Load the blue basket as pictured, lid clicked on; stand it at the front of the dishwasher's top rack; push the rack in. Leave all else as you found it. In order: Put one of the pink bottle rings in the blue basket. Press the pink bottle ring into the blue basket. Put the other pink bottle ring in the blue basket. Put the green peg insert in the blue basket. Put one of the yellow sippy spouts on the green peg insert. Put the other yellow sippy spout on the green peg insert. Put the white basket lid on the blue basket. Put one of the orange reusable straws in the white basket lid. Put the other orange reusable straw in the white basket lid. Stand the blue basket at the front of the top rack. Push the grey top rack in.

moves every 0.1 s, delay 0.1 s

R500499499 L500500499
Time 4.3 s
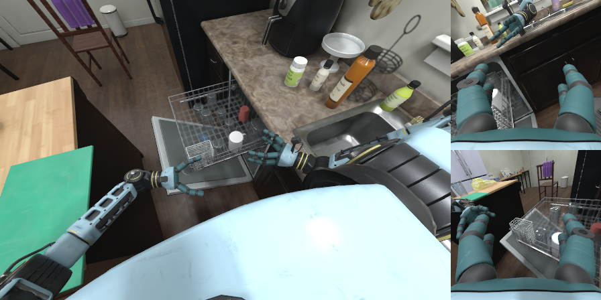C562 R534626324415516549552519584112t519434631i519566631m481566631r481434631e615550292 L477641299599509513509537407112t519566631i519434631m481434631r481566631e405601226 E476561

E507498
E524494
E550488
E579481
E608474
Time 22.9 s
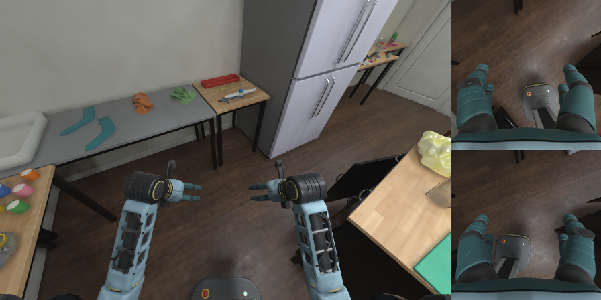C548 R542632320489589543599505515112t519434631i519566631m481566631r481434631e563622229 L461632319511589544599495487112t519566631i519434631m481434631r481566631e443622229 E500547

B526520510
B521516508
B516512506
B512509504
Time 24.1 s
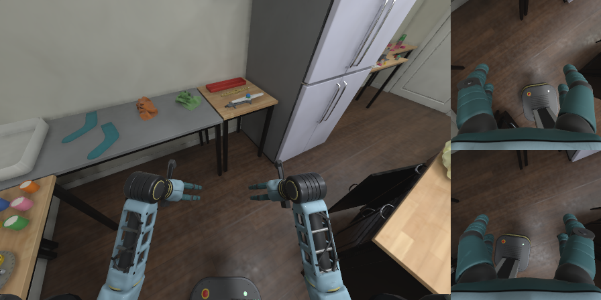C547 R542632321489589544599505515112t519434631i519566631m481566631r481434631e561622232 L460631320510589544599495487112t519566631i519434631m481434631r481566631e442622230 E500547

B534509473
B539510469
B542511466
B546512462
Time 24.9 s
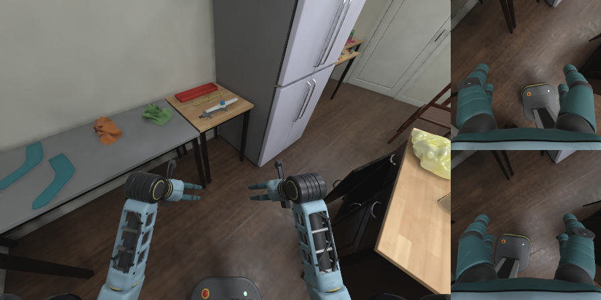C547 R542632321489589544599505515112t519434631i519566631m481566631r481434631e562622231 L461631320510589544599495487112t519566631i519434631m481434631r481566631e442622228 E500547

B562515450
B564515448
B566516447
B567516446
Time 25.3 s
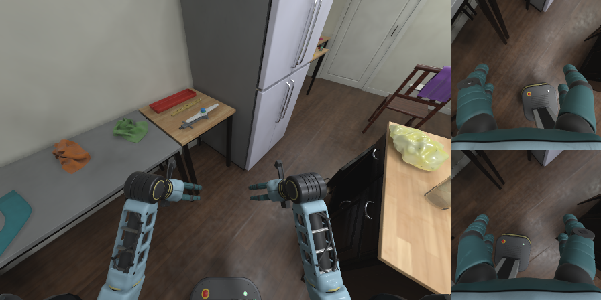C547 R542632321489589544599505515112t519434631i519566631m481566631r481434631e562622230 L461632320511589544599495487112t519566631i519434631m481434631r481566631e443622227 E500547

B568516445
B569516444
B569516444
B568516445
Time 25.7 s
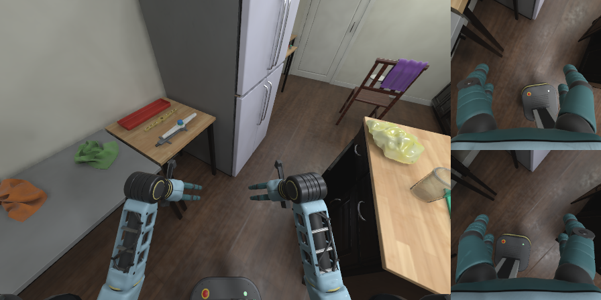C547 R542632321489589544599505515112t519434631i519566631m481566631r481434631e562622230 L461632320511589544599495487112t519566631i519434631m481434631r481566631e443622227 E500547

B568516446
B567516446
B565516447
B563516449
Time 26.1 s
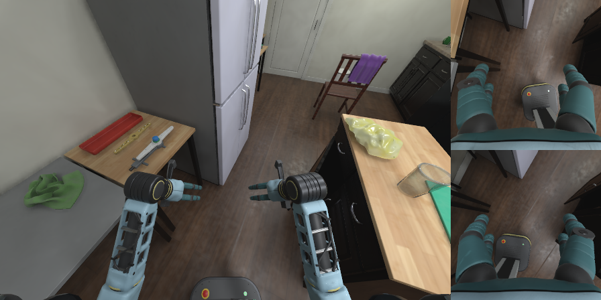C547 R542632320489589544599505515112t519434631i519566631m481566631r481434631e562622230 L461632320511589544599495487112t519566631i519434631m481434631r481566631e443622227 E500547

B561515451
B559514453
B556514455
B553513457
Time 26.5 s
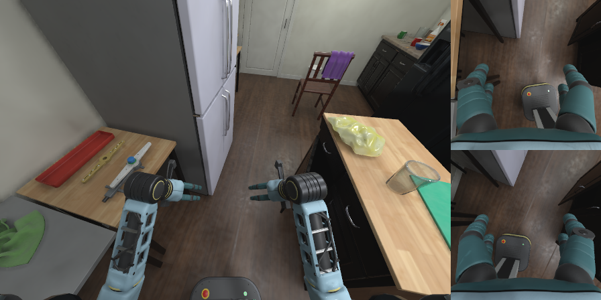C547 R542632320489589544599505515112t519434631i519566631m481566631r481434631e562622230 L461632320511589544599495487112t519566631i519434631m481434631r481566631e443622227 E500547

B549512460
B545511464
B541511467
B537510470
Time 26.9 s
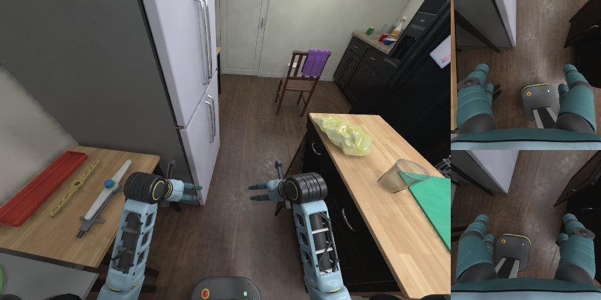C547 R542632320489589543599505515112t519434631i519566631m481566631r481434631e562622230 L461632319511589544599495487112t519566631i519434631m481434631r481566631e442622228 E500547

B532509474
B527507478
B523506481
B518505485
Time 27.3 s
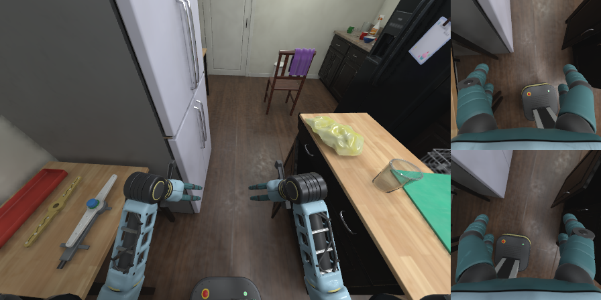C548 R542632320489589543599505515112t519434631i519566631m481566631r481434631e562622230 L461632319511589544599495487112t519566631i519434631m481434631r481566631e442622229 E500547

B512503490
B507502494
hold
hold
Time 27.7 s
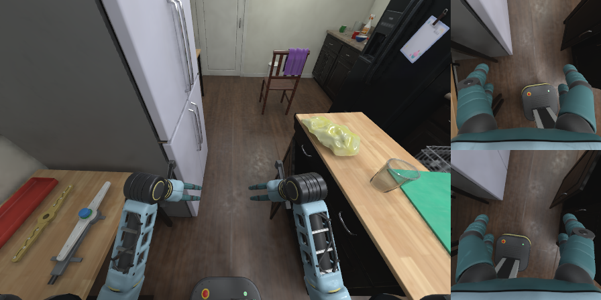C547 R542632320489589544599505515112t519434631i519566631m481566631r481434631e561622231 L461631319510589544599495487112t519566631i519434631m481434631r481566631e442622230 E500547

hold
hold
hold
hold
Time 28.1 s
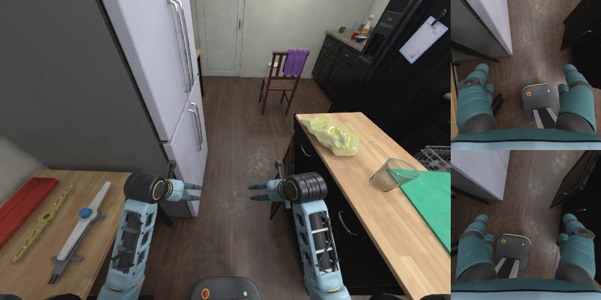C547 R542632321489589544599505515112t519434631i519566631m481566631r481434631e561622232 L461631320510589544599495487112t519566631i519434631m481434631r481566631e442622232 E500547

B503500499
B509500498
B514500497
B519500496
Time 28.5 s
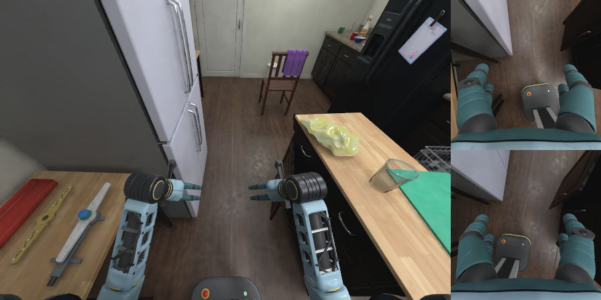C547 R542632321489589544599505515112t519434631i519566631m481566631r481434631e561622233 L461631320510589544599495487112t519566631i519434631m481434631r481566631e442622232 E500547

B525500495
B530500494
B534500494
B539500493
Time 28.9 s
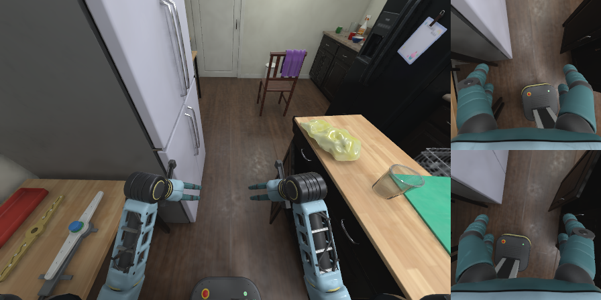C547 R542632321489589544599505515112t519434631i519566631m481566631r481434631e561622231 L461631320510589544599495487112t519566631i519434631m481434631r481566631e442622230 E500547

B544500491
B548500490
B551500490
B554500489
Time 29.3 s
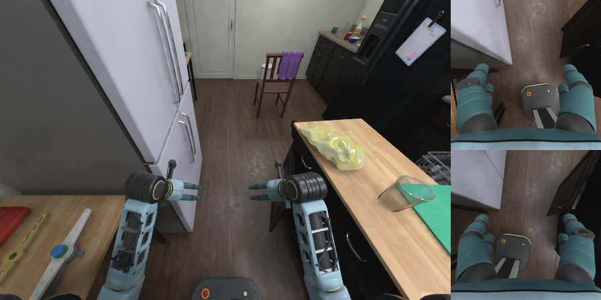C547 R542632321489589544599505515112t519434631i519566631m481566631r481434631e561622230 L461631320510589544599495487112t519566631i519434631m481434631r481566631e442622229 E500547

B557499488
B561499488
B563500488
B565500487
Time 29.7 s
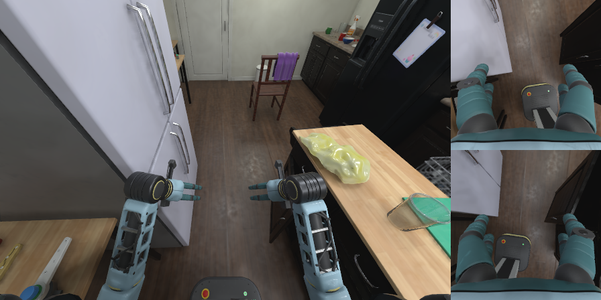C547 R542632321489589544599505515112t519434631i519566631m481566631r481434631e561622229 L461631320510589544599495487112t519566631i519434631m481434631r481566631e442622229 E500547

B566499486
B567499486
B567500487
B568500487
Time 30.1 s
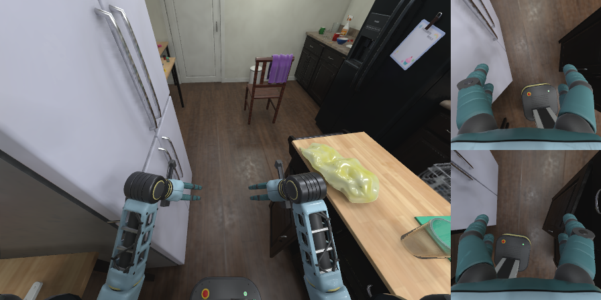C547 R542632321489589544599505515112t519434631i519566631m481566631r481434631e561622229 L461632320511589544599495487112t519566631i519434631m481434631r481566631e442622228 E500547

B568499487
B567499486
B566499487
B564500487
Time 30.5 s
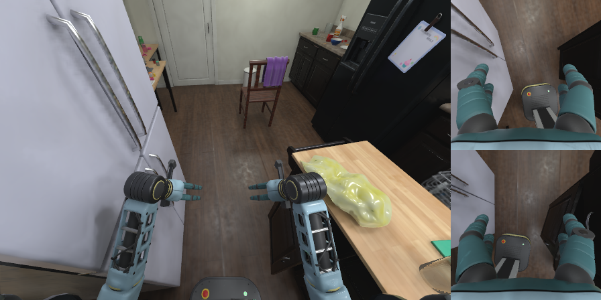C547 R542632320489589543599505515112t519434631i519566631m481566631r481434631e561622228 L461632320511589544599495487112t519566631i519434631m481434631r481566631e442622227 E500547

B562500487
B560500488
B557499489
B554500489
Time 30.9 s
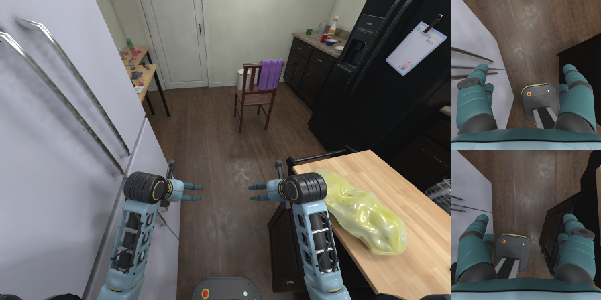C547 R542632320489589544599505515112t519434631i519566631m481566631r481434631e561622229 L461631320511589544599495487112t519566631i519434631m481434631r481566631e442622228 E500547

B550500490
B547500491
B542499492
B538500492
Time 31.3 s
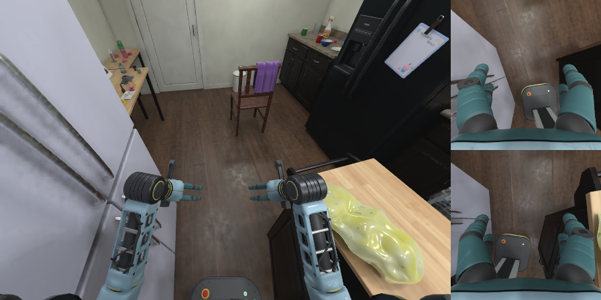C547 R542632320489589544599505515112t519434631i519566631m481566631r481434631e561622229 L461632319511589544599495487112t519566631i519434631m481434631r481566631e442622228 E500547

B533500493
B529500494
B523500495
B518500496
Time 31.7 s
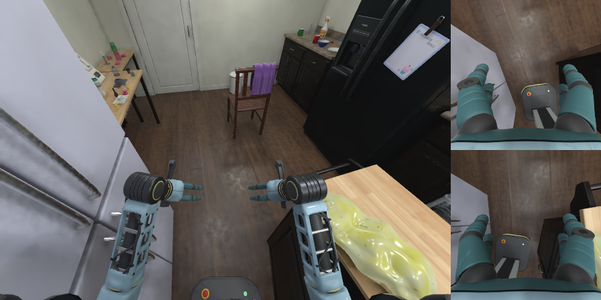C547 R542632320489589543599505515112t519434631i519566631m481566631r481434631e561622230 L461632319510589544599495487112t519566631i519434631m481434631r481566631e442622229 E500547

B513500498
B508500499
B504500499
B506501499
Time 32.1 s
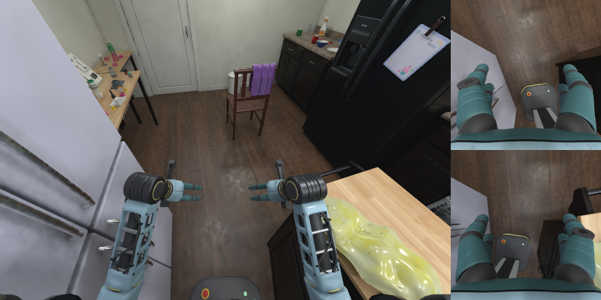C547 R542632320489589543599505515112t519434631i519566631m481566631r481434631e561622231 L461632319510589544599495487112t519566631i519434631m481434631r481566631e441622230 E500547

B513502498
B522503496
B530504494
B538506493
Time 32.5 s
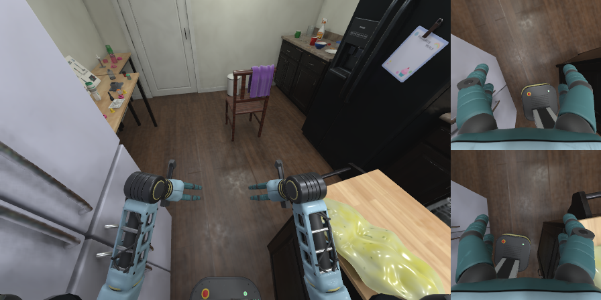C547 R542631321489589544599505515112t519434631i519566631m481566631r481434631e561622232 L460631320510589544599495487112t519566631i519434631m481434631r481566631e442622232 E500547

B544507493
B550507492
B555507490
B559508489
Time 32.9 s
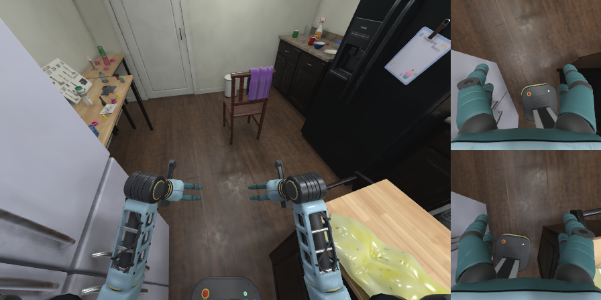C547 R542632321489589544599505515112t519434631i519566631m481566631r481434631e562622230 L461631320511589544599495487112t519566631i519434631m481434631r481566631e442622229 E500547

B561509489
B563509489
B564509489
B563509489
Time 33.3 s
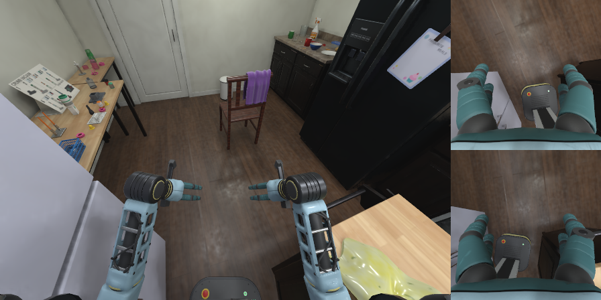C547 R542632321489589544599505515112t519434631i519566631m481566631r481434631e562622229 L461632320511589544599495487112t519566631i519434631m481434631r481566631e442622228 E500547

B561508489
B559508490
B555508491
B550507491
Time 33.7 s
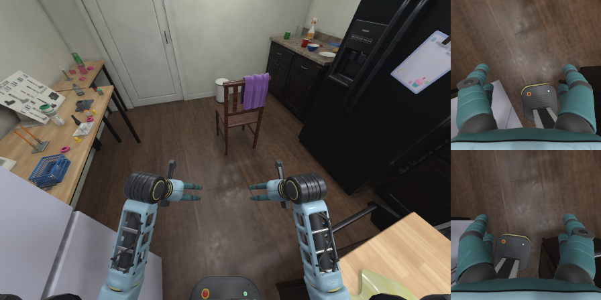C547 R542632320489589544599505515112t519434631i519566631m481566631r481434631e561622229 L461632320510589544599495487112t519566631i519434631m481434631r481566631e442622228 E500547

B544506492
B537505493
B530504495
B522503496
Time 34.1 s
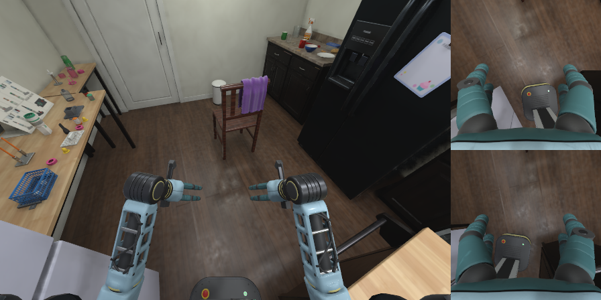C548 R542632320489589543599505515112t519434631i519566631m481566631r481434631e561621229 L461632319511589544599495487112t519566631i519434631m481434631r481566631e442621228 E500547

B514502498
B507501499
B506502501
B511504504
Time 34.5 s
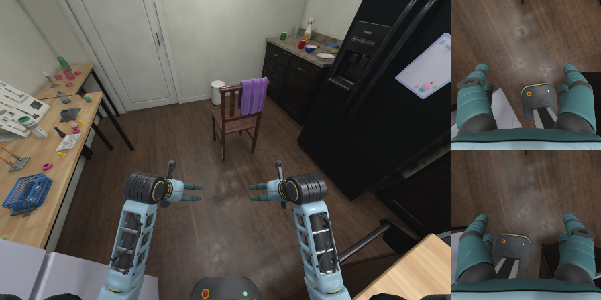C547 R542632320489589544599505515112t519434631i519566631m481566631r481434631e561622231 L461631319511589544599495487112t519566631i519434631m481434631r481566631e442622230 E500547

B521506507
B531508509
B539511512
B545513514
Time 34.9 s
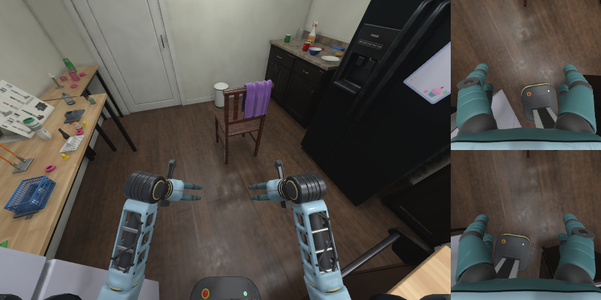C547 R542632321489589544599505515112t519434631i519566631m481566631r481434631e561622231 L460631320510589544599495487112t519566631i519434631m481434631r481566631e442622231 E500547

B551515516
B556516517
B559517518
B561518519
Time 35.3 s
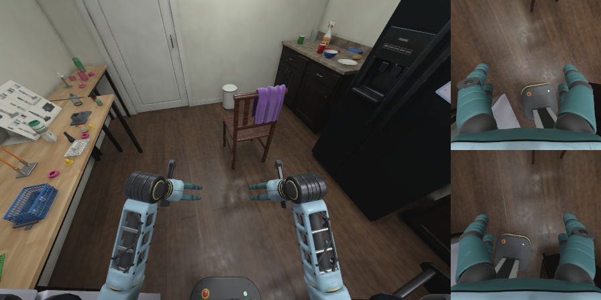C547 R542632321489589544599505515112t519434631i519566631m481566631r481434631e562622229 L460631320510589544599495487112t519566631i519434631m481434631r481566631e442622229 E500547

B562518519
B561518519
B559517518
B555516517
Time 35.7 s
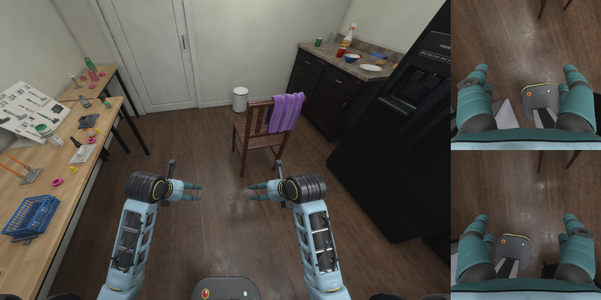C547 R542632320489589543599505515112t519434631i519566631m481566631r481434631e562622228 L460632320510589544599495487112t519566631i519434631m481434631r481566631e443622228 E500547

B550514515
B544512514
B537510511
B529508509
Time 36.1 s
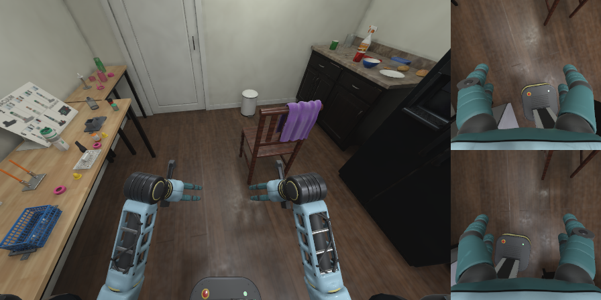C548 R542632320489589543599505515112t519434631i519566631m481566631r481434631e562622228 L461632319511589544599495487112t519566631i519434631m481434631r481566631e442622229 E500547

B520506506
B511503503
B504501502
B502498506
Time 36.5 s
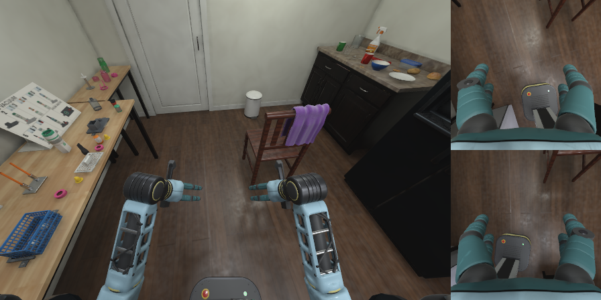C548 R542632320489589543599505515112t519434631i519566631m481566631r481434631e562621230 L461632319511589544599495487112t519566631i519434631m481434631r481566631e442621230 E500547

B504495513
B508493520
B512491527
B515489533
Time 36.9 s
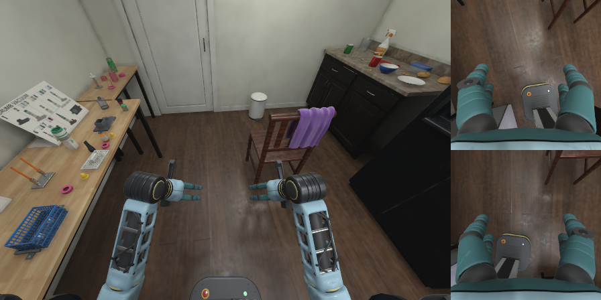C547 R542632321489589544599505515112t519434631i519566631m481566631r481434631e561622232 L461631320510589544599495487112t519566631i519434631m481434631r481566631e441622233 E500547

B517487540
B519485546
B522483552
B525482557
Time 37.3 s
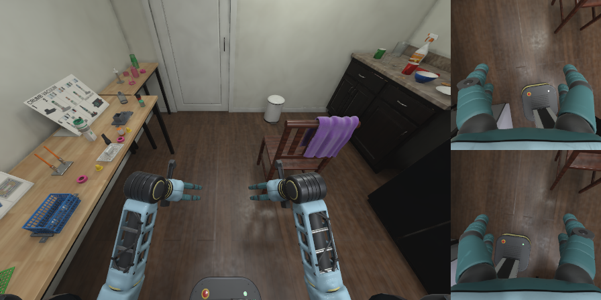C547 R542632321489589544599505515112t519434631i519566631m481566631r481434631e560622230 L461631320511589544599495487112t519566631i519434631m481434631r481566631e441622232 E500547

B527480562
B529479567
B531477571
B533476575
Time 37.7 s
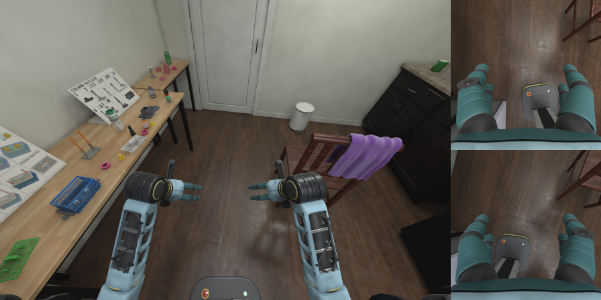C547 R542632321489589544599505515112t519434631i519566631m481566631r481434631e560622229 L460631320510589544599495487112t519566631i519434631m481434631r481566631e441622232 E500547

B535475578
B536475581
B537474584
B538473586
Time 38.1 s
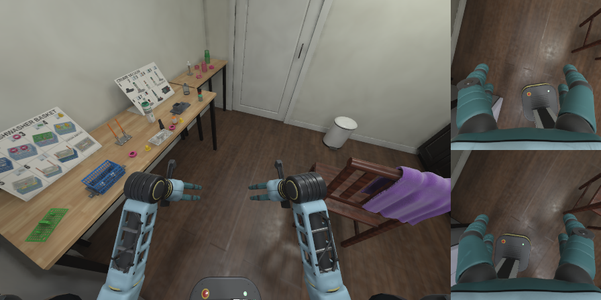C547 R542632321489589544599505515112t519434631i519566631m481566631r481434631e560622229 L460631320510589544599495487112t519566631i519434631m481434631r481566631e440622232 E500547

B538473586
B538473587
B539473587
B539473587
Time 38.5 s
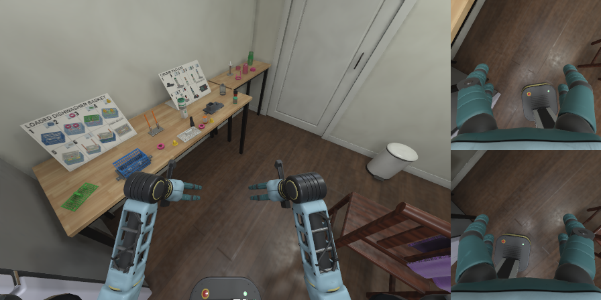C547 R542632321489589544599505515112t519434631i519566631m481566631r481434631e559622228 L460631320510589544599495487112t519566631i519434631m481434631r481566631e440622232 E500547

B538474586
B537474584
B536474582
B535475579
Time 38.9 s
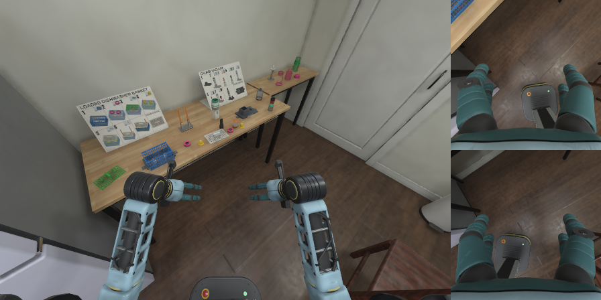C547 R542632321489589543599505515112t519434631i519566631m481566631r481434631e560622228 L460632320510589544599495487112t519566631i519434631m481434631r481566631e440622231 E500547

B534476576
B532477572
B530478568
B527480564
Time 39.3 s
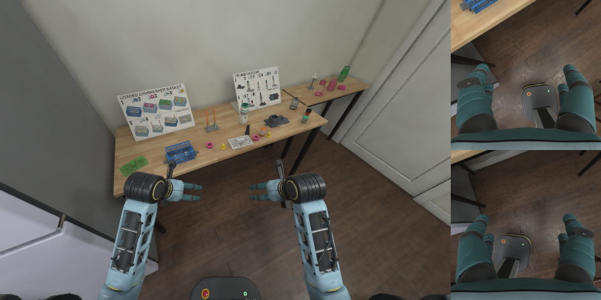C547 R542632320489589543599505515112t519434631i519566631m481566631r481434631e560622229 L460632320510589544599495487112t519566631i519434631m481434631r481566631e440622231 E500547

B525482559
B523483553
B521484547
B518486541
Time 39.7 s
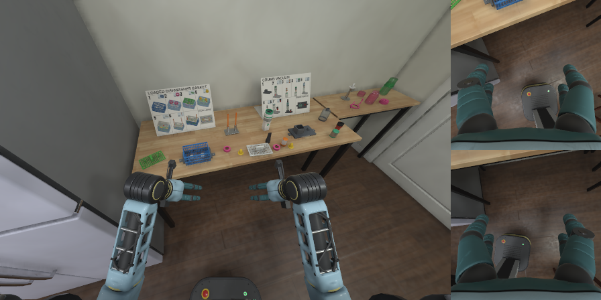C547 R542632320489589544599505515112t519434631i519566631m481566631r481434631e560622230 L461631320511589544599495487112t519566631i519434631m481434631r481566631e441622231 E500547

B515488535
B512491529
B509493522
B506495515
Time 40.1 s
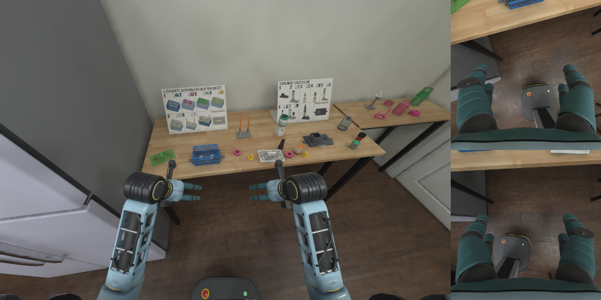C547 R542632320489589543599505515112t519434631i519566631m481566631r481434631e560622230 L460631319510589544599495487112t519566631i519434631m481434631r481566631e441622231 E500547

B503497508
hold
hold
hold
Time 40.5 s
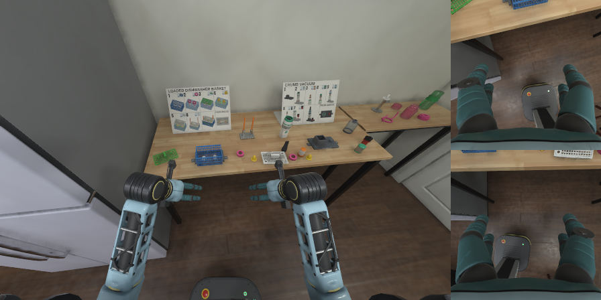C547 R542632320489589544599505515112t519434631i519566631m481566631r481434631e561622232 L460631320510589544599495487112t519566631i519434631m481434631r481566631e441622231 E500547

hold
hold
B502499501
B508496504
